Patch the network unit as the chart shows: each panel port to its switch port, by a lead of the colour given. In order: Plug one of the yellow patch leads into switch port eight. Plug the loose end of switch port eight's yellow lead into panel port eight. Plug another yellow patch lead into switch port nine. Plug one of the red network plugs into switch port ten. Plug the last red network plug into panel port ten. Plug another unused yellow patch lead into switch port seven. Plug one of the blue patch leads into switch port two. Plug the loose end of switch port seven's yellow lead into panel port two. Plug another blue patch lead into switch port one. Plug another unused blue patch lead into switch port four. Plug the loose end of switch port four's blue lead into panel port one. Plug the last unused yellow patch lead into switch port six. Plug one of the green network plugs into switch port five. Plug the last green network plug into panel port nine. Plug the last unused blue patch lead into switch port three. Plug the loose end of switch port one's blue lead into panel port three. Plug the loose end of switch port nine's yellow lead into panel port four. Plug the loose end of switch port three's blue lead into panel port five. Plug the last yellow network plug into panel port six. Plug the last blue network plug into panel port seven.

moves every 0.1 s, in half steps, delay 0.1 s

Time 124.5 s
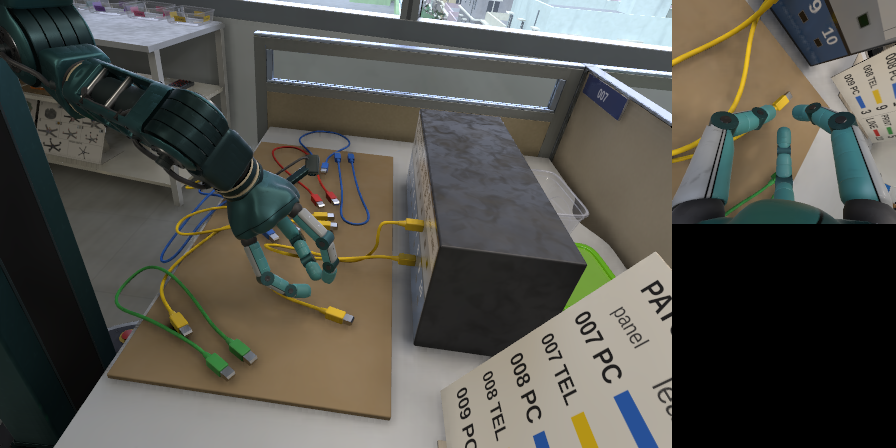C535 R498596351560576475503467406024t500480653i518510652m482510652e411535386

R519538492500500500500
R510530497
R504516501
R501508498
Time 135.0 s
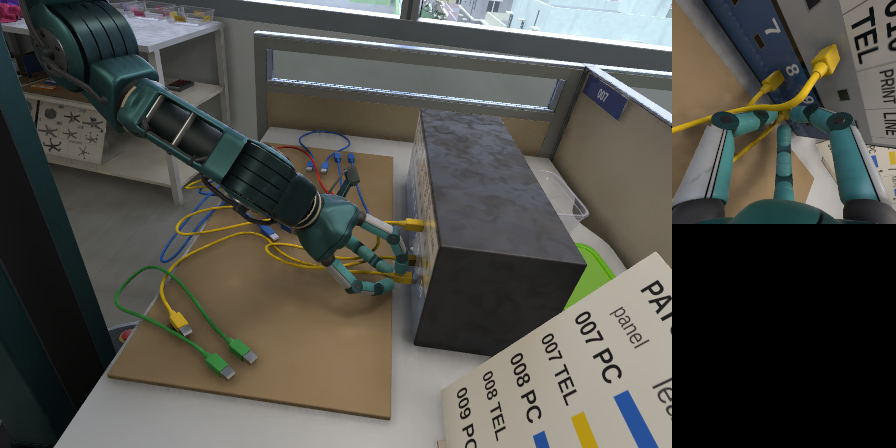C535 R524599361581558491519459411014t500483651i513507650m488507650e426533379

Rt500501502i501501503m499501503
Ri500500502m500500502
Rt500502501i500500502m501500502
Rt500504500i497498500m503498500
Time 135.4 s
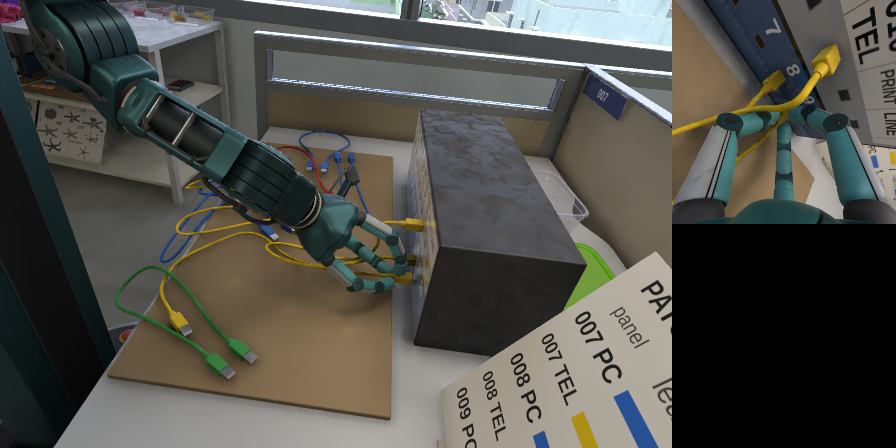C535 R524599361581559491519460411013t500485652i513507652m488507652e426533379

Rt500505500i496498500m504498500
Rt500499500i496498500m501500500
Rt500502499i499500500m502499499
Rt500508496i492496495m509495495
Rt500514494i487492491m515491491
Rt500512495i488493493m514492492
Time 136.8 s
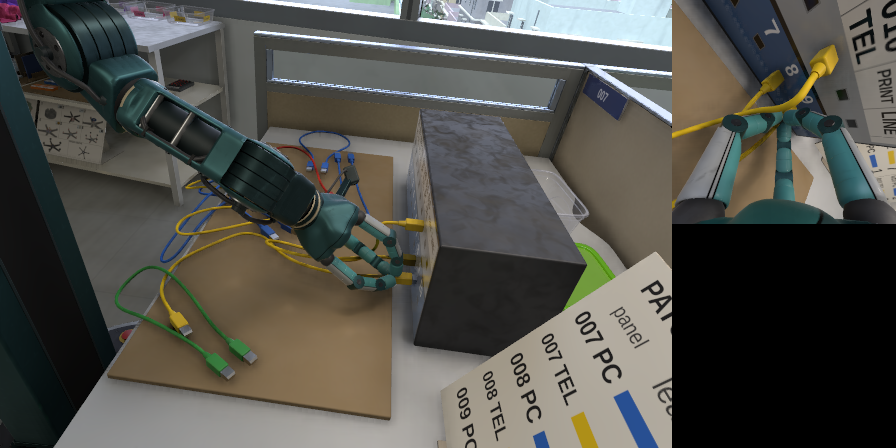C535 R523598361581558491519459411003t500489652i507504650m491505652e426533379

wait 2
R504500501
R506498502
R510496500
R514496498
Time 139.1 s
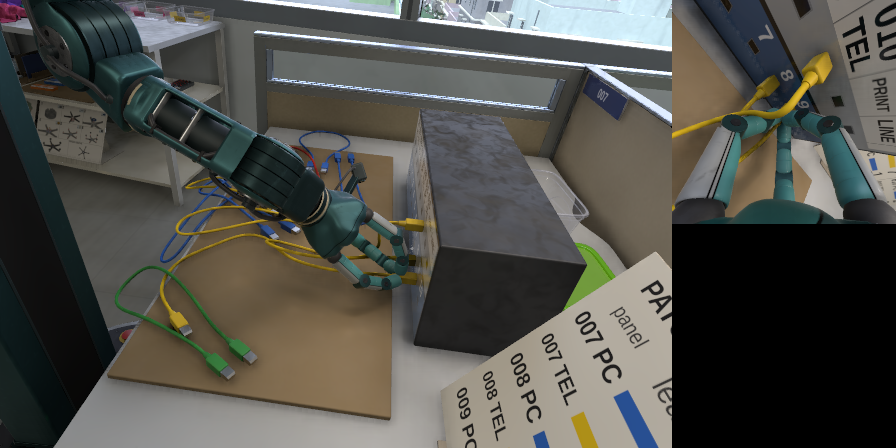C535 R525597361580560491520460410003t500489652i506503650m489506653e428533378

R500502500
R498502499i498499499
Rt500503498i501500500m505497497
R500502500t500497500i506503502m499500499
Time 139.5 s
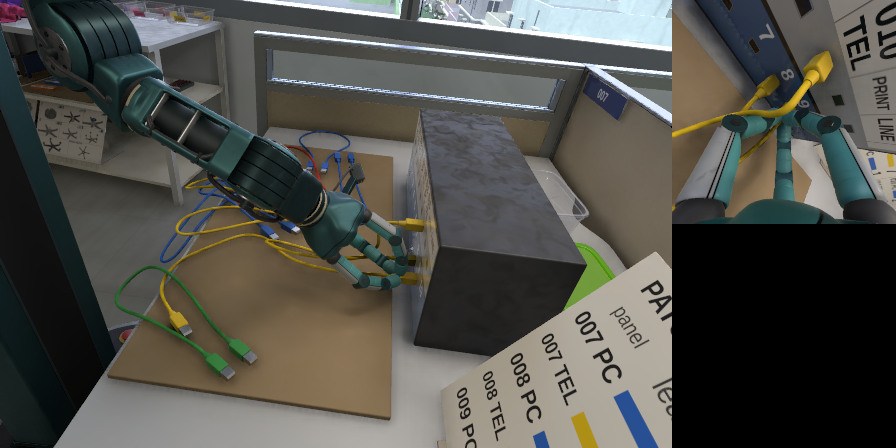C535 R525597361580559491519460411003t500489652i506503650m490506652e427533379

Rt500494500i509505503m495503500
Rt500494500i508505502m494503500
R499500502
hold
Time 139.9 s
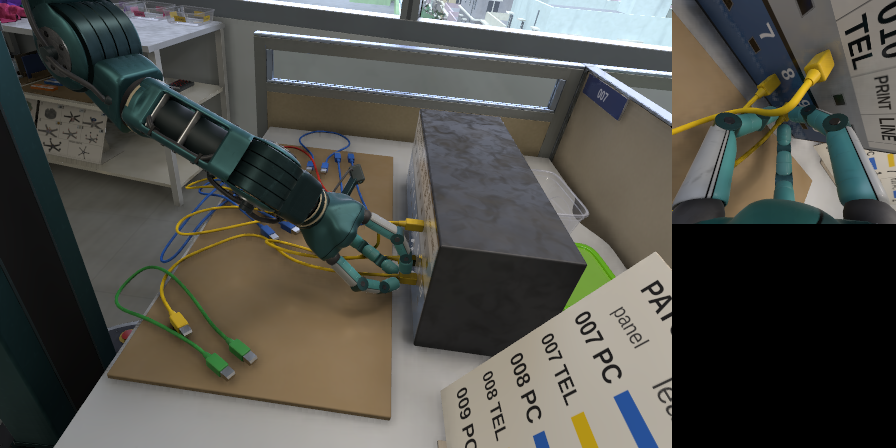C535 R525598361580559491519460411017t500483652i514508652m486508652e428533379

hold
hold
R497500500
R493498499t500497500i503502500m498501500
R484490500
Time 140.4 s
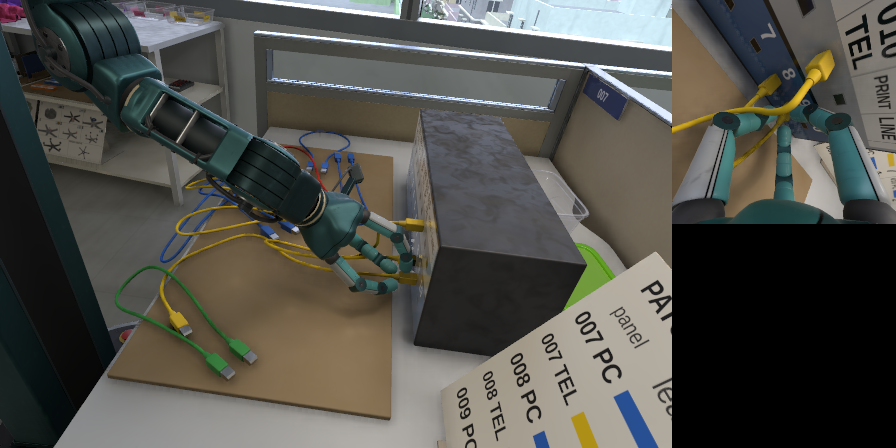C535 R525598361580559491519460411020t500482652i515509652m484509652e427533379

R478478503
R471460505
R471446505
R478452503
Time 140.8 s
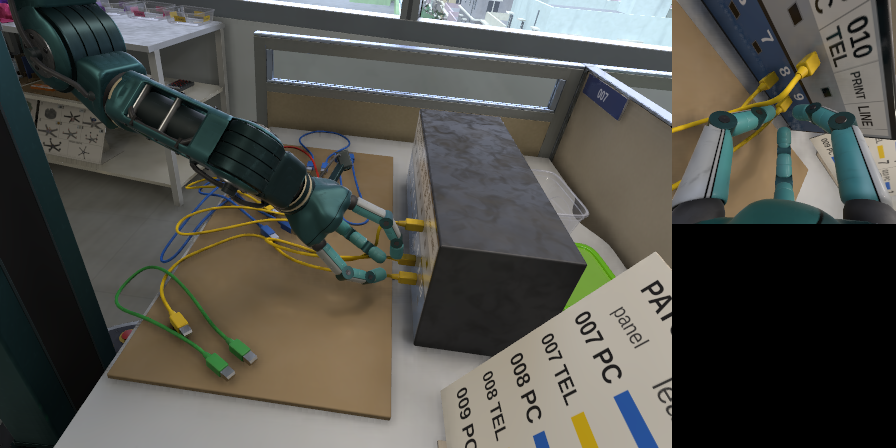C535 R519591362580559491519460411025t500479652i518510652m482510652e421534381

R486466502
R494482501
R500492500
hold
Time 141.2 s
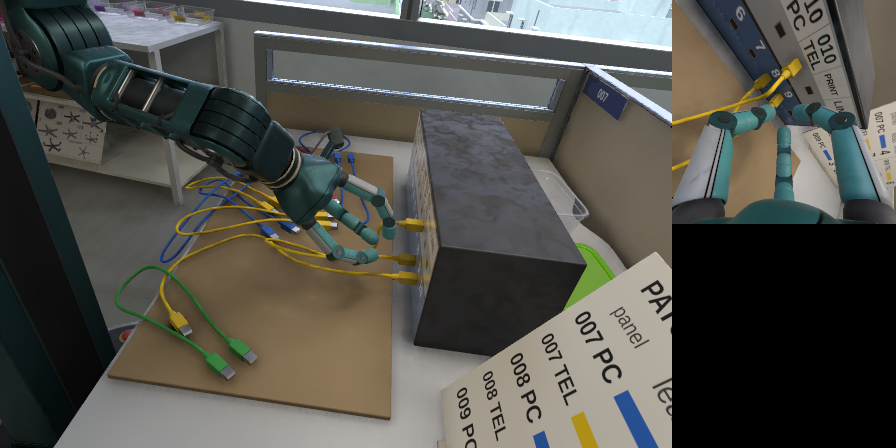C535 R517585362580559491519460411025t500479652i518510652m482510652e417535384

hold
hold
R508482486494506498500
R516464477488512499500
R523446503487514497500
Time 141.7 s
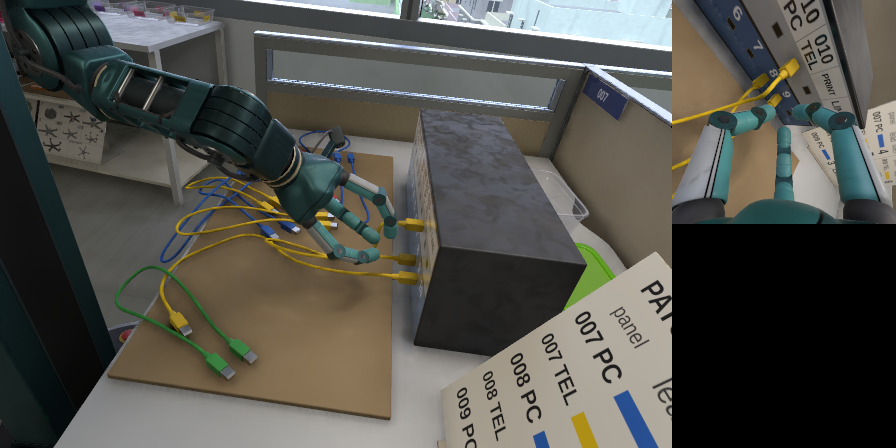C535 R517583361581558488518458411025t500479652i518510652m482510652e417535384

R526438541491516495500
R515456581500512497500
R499482604506508502500
R489500611511510506500
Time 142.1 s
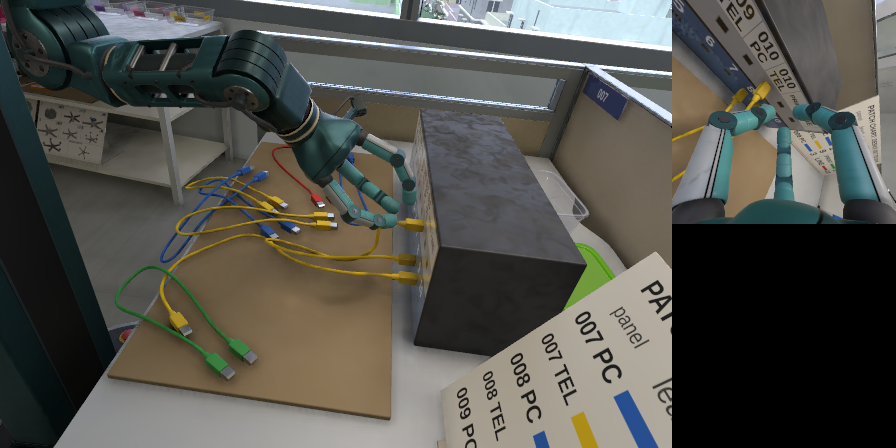C535 R522573368580556477508453412025t500479652i518510652m482510652e415535386

R483510606513514510500
R479514591511520511500
R477516574509526512500
R478516564507530513500
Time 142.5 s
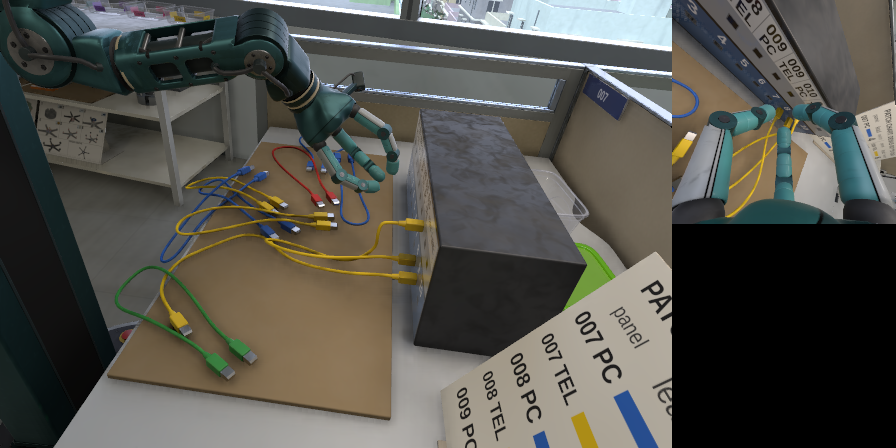C535 R518574390573563473501459409025t500479652i518510652m482510652e410536389

R477518561507530513500
R471524566507530513500
R463530573507530513500
R460530573509530512500
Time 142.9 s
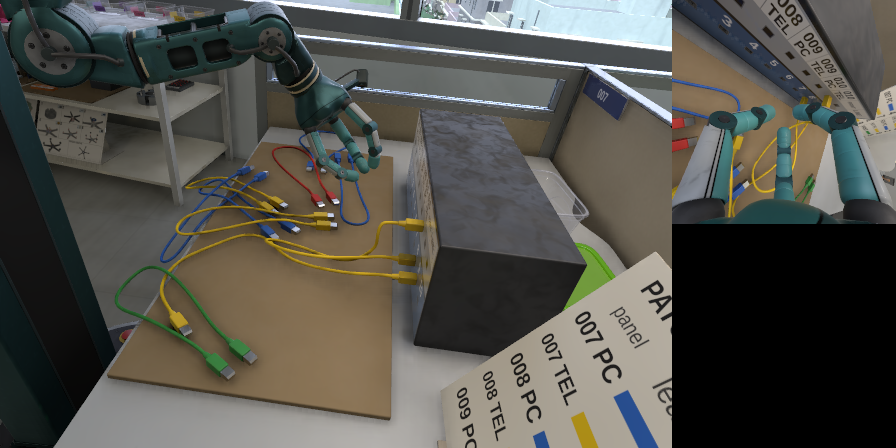C535 R512578403559571461484463409025t500479652i518510652m482510652e413535390

R457528571510532510500
R458526566509534507500
R462524561509536505500
R460524560509538505500
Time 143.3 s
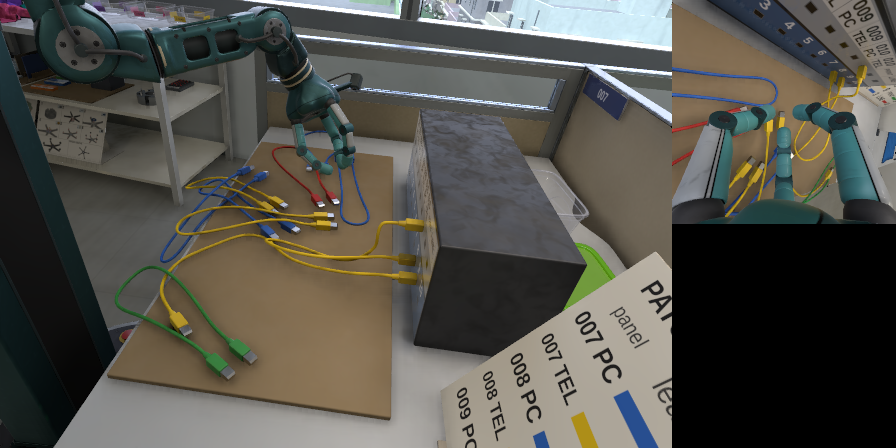C535 R503584418544577453465466413025t500479652i518510652m482510652e416535394

R460522557509538502500
R462520549507532501500
R467516538504526501500
R479510524504516501500
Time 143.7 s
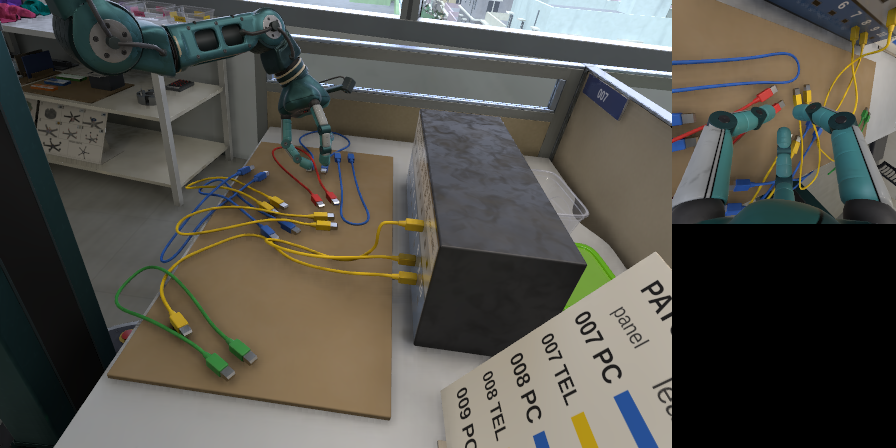C535 R494589430529580447444470423025t500479652i518510652m482510652e420534400

R489506511502508501500
R495504503502504501500
R499500502
hold
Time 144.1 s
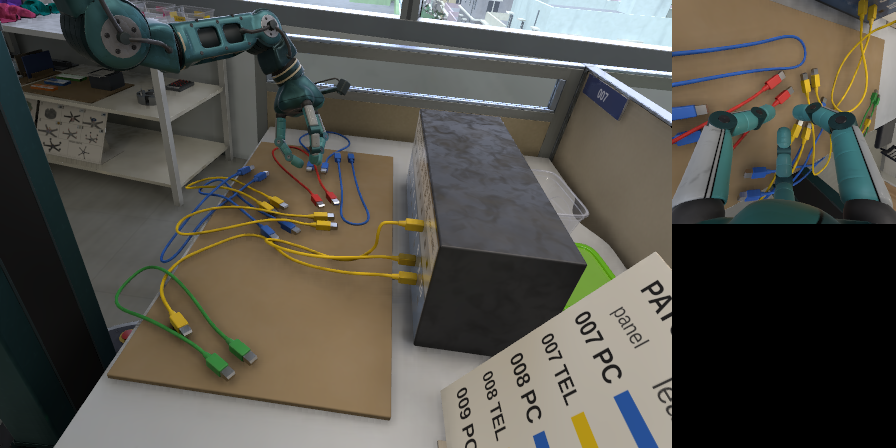C535 R491591433525581446438470428025t500479652i518510652m482510652e421533403

hold
hold
R509524476500498500500
R518548455
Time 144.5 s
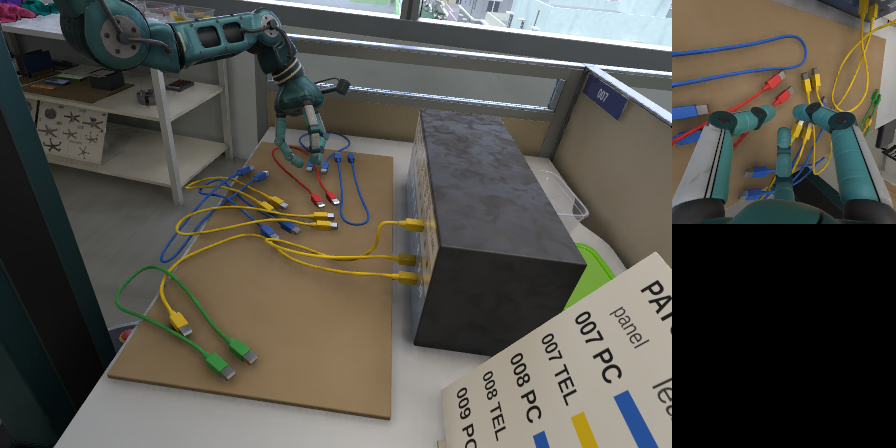C535 R491591433525581447438471427025t500479652i518510652m482510652e421533403

R518554455
R514546470500498500500
R509542482
R506534489
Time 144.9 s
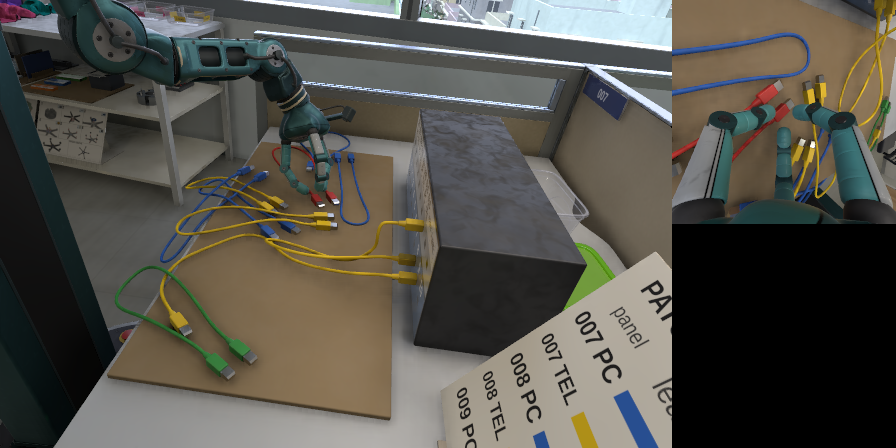C535 R494602425525581446439470427025t500479652i518510652m482510652e421534400

R502520497
Rt500499501
Rt500502501i496498500m503498500
Rm503498501
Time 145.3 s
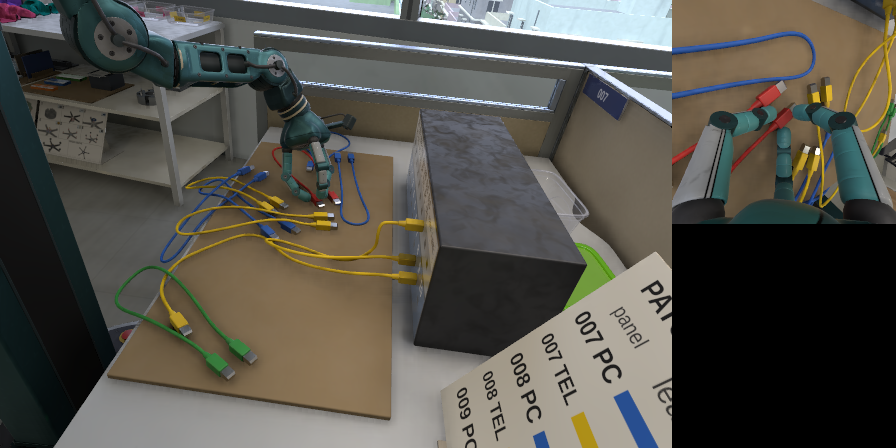C535 R495605424526581447439471426023t500481651i518510652m483510652e422533401

Rt500503501i496498500
R497508495t500503501i496498500m503498501
Rt500498501i496498500m499501500
Ri496498500
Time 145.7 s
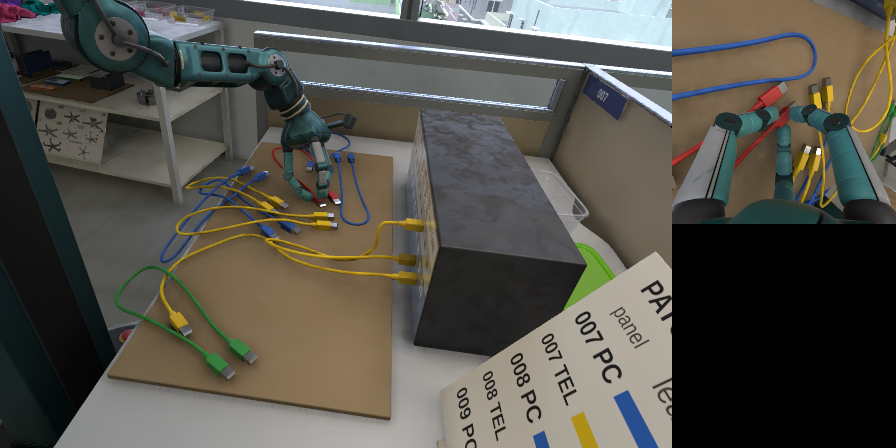C535 R495605425526581447439471426016t500484653i513508652m485509653e422533401

Ri496498500
Ri496498500
Ri498499500
Rt500503499i494497497m505497498
Rt500504498i493496495m507496497
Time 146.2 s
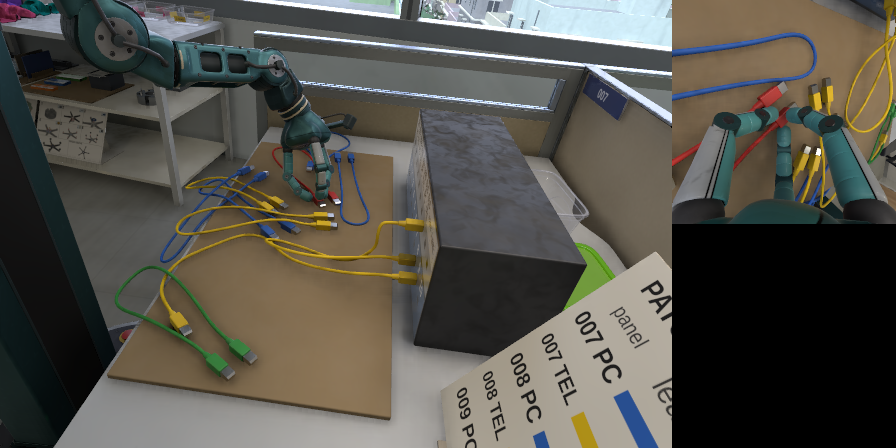C535 R495605424526581447439471426014t500483652i510506653m484509652e422534401

hold
hold
Ri493496497m505497498
R497508498
R497510498
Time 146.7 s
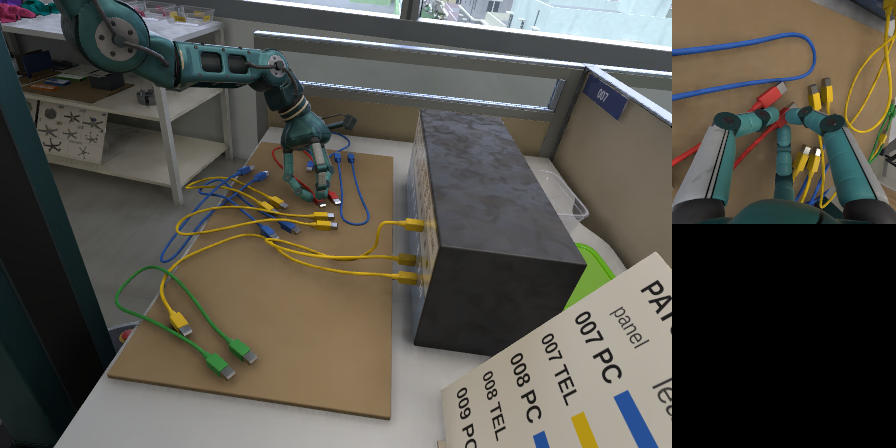C535 R495605424526580447439471426012t500484651i510506651m486508651e422534401

hold
hold
R498502496
R500496497
R501490498
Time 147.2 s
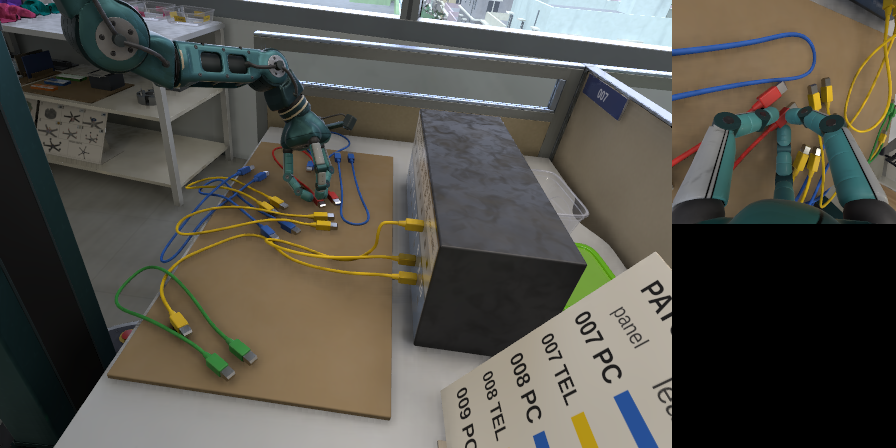C535 R495605424526580446439471427012t500484651i509505652m486508652e422534401

R502484501500502500500t500505499m506496497
R502482501t500506498m508495496
R503480502t500508497m509494495
R504476501i497498499m510493495
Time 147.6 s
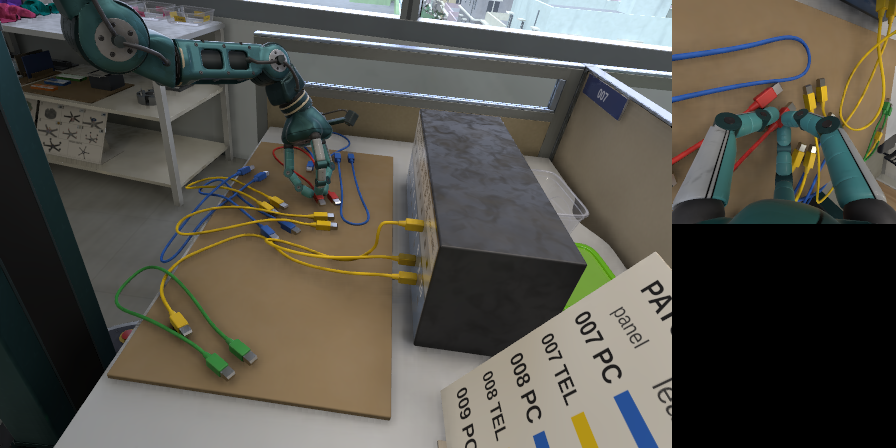C535 R496602424525581446438471427008t500485652i505503650m486508652e422534400

R504470501m509493495
R503462500i498499499m509493494
R503452500m509493494
R500436500m509492494
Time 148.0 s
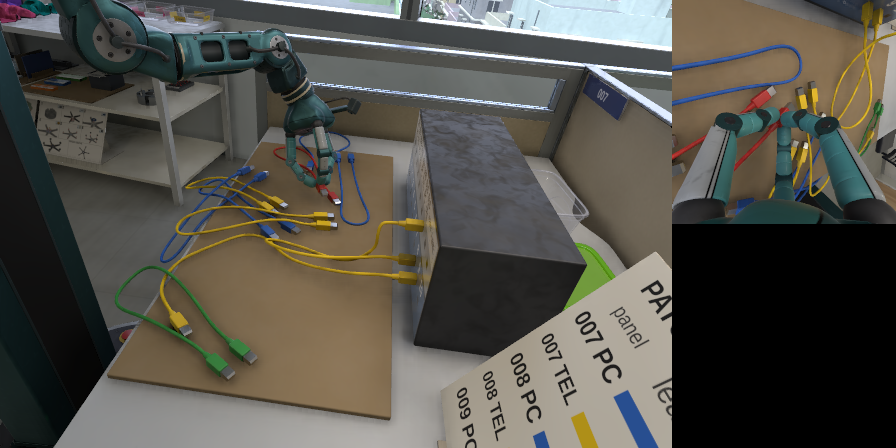C535 R497596424525581446438471427007t500485652i504502650m487508652e422534400

R498422493i499499500m509492495
R498422468498490503500t499509496i498499499m509491494
R500432439495480506500t499510495i497498498m510490493
R504452421493470505500t499511494i496498497m512489492
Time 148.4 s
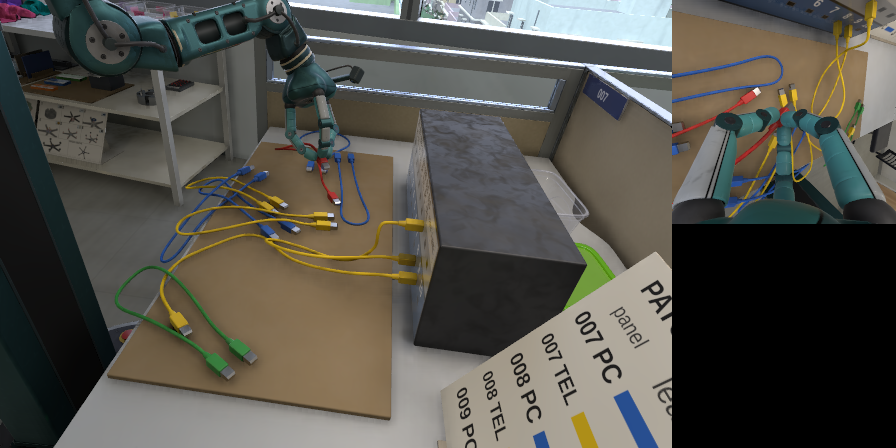C535 R496580422526581447441470425007t500485652i504502650m487508651e420534398

R507472414492464504500t499511494i495497497m513488491
R507484414492462501500t499511495m512488492
R507484417493464499500t499508496i501501501m509490494
R508484415495468496500t499508496i502501502m509490494
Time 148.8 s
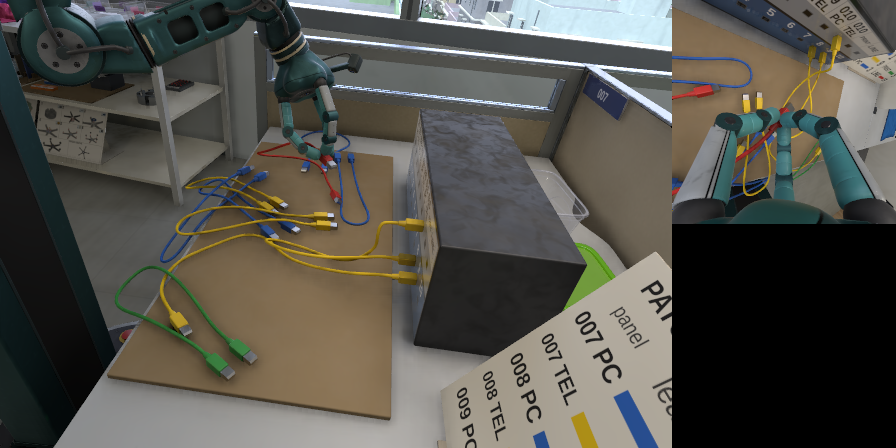C535 R498573404537579451462465414006t500486651i503502649m487508651e412535390

R513484409495470493500t499509496m509490494
R517488404492472494500t499509496m509490494
R520492404488474496500t499509496m509489494
R525502400487474497500t499509496m509489494
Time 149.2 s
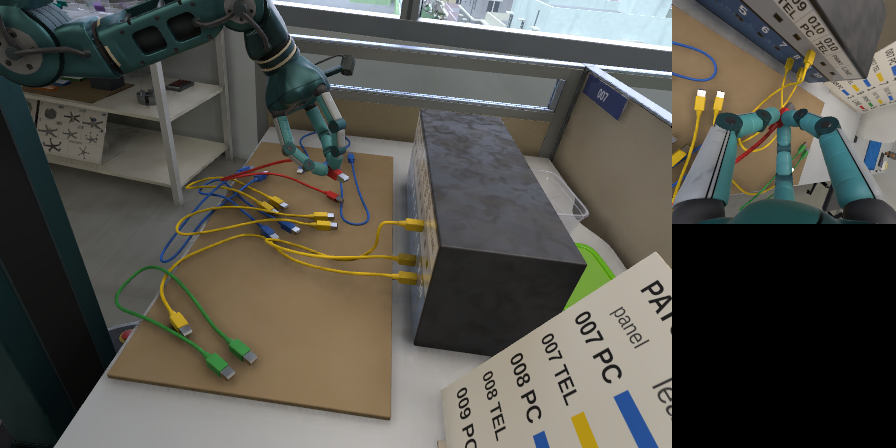C535 R501570385550576458481463409007t500485651i505503651m487508651e405535388

R528514397488474499500t499509496m509489494
R526526396494476498500t499509496m509489494
R527536399500478497500t499509496m509489494
R527550411505476494500t499509496m509489494
